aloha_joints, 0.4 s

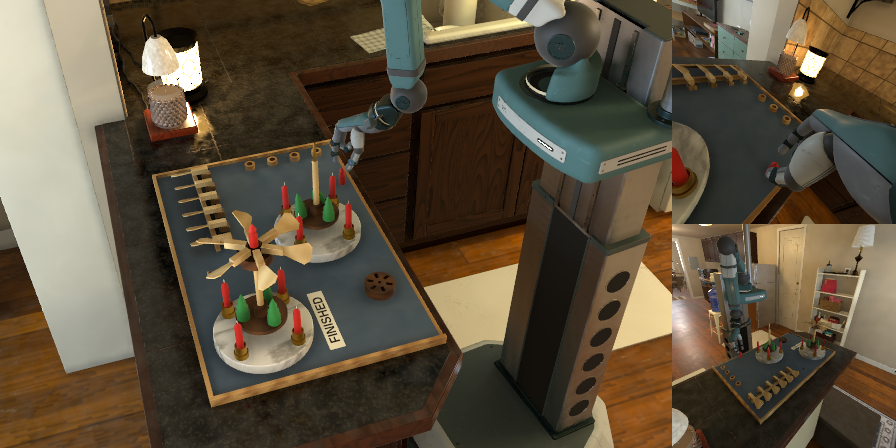R joints 49 55 132 -48 31, 366 -301 986, 33 10 -94, 29 -96 0, 14, tips 15 27 124, 15 67 126, 7 44 74. Torso joints 885. Base. Camera 955 994 2008, -31 -70 -65, -91 41 -1
[0.849, 0.957, 2.312, -0.845, 0.547, 0.14, 0.015, 0.027, 0.124, 0.015, 0.067, 0.126, 0.007, 0.044, 0.074, 0.885, 0.000, 0.000, 0.000]

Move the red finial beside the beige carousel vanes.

[0.849, 1.009, 2.285, -0.869, 0.547, 0.14, 0.015, 0.027, 0.124, 0.015, 0.067, 0.126, 0.007, 0.044, 0.074, 0.885, 0.000, 0.000, 0.000]
